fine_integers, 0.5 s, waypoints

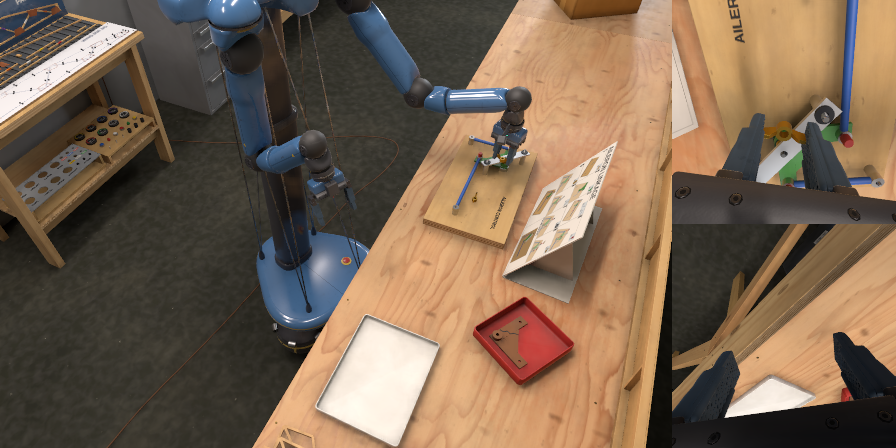R 412 -215 169, 35 0 -94, 28 95 11, 94. L 607 360 120, 0 -1 -100, -100 -3 0, 39. Base. Camera 1172 -944 1286, -49 46 -74, 72 70 -3
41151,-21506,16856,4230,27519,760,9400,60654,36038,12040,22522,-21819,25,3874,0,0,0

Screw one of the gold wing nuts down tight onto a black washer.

41227,-21500,16862,4224,27498,738,9400,62438,45443,12284,30553,-7358,-12,0,-11,-6,9
